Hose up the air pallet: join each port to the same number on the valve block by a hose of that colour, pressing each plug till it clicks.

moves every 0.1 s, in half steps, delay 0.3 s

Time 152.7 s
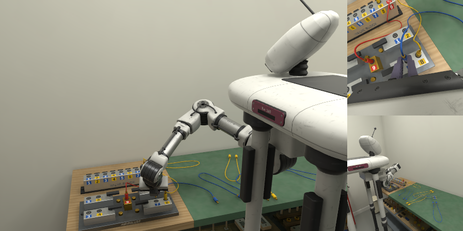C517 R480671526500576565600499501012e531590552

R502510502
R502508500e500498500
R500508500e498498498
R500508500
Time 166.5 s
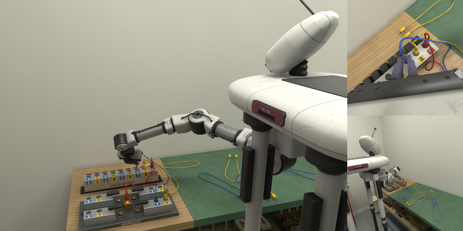C517 R450669592516575564597500475012e528601551

R500510502
R500510502
R500510500
R500510500
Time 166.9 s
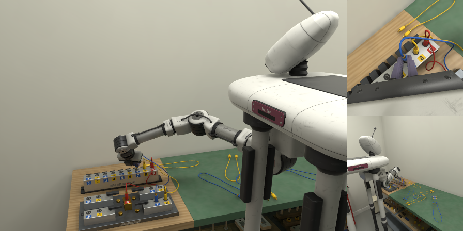C517 R450671591516575564597500475012e527602551

R500512500
R500514500500500498500
R500518500
R500520500
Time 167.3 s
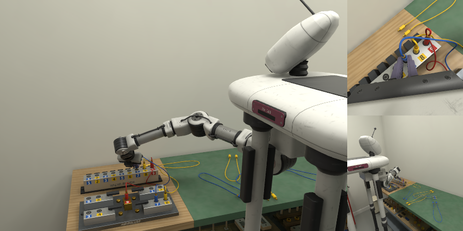C517 R450673591516574565597500475012e527603551

R500518502
R500522502
R500526502
R500530502
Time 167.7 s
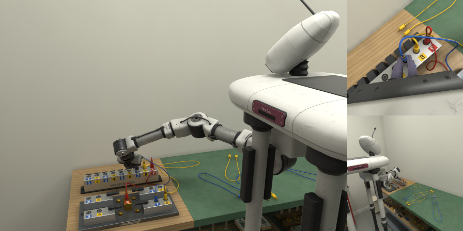C517 R450674591517574566597500475012e526605550

R500532502
R500530500e498506498
hold
hold
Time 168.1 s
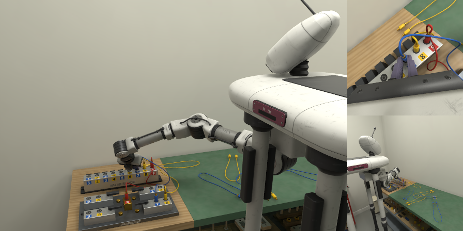C517 R450676591517573566597500475012e526605550

R500526500
R500520500
R500516500
R500510500
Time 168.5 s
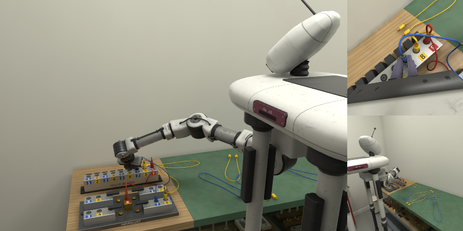C517 R450676591517573566597500475012e525605550

R500506500
R500502500
R500500500
hold
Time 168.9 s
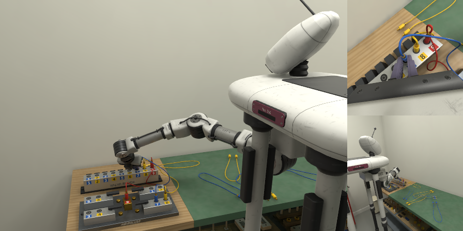C517 R450676591517574565597500475012e526605550

hold
R500500500500500500513
hold
hold
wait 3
